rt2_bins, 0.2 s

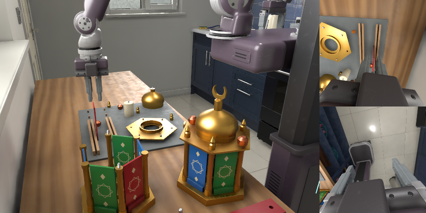R 330 -248 328, 0 0 -100, 0 -100 0, 94. L 184 584 176, -1 0 -100, 21 98 0, 18. Base. Camera -602 691 464, 85 -36 -39, -39 -92 0

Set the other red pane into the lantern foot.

0 128 128 128 128 128 128 0 149 129 118 128 128 143 206 128 128 128
